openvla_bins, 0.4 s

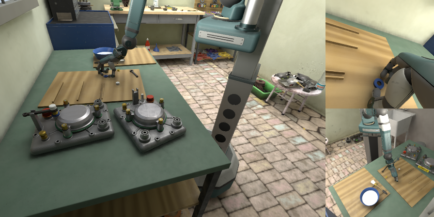R -316 -174 962, -17 91 37, -95 -26 20, 18, tips 16 24 106, 17 70 108, 6 44 74. Base. Camera 1251, 6 -81 -59

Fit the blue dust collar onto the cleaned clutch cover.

128 129 129 128 128 128 29 129 132 128 129 124 128 128 128 128 128 128 128
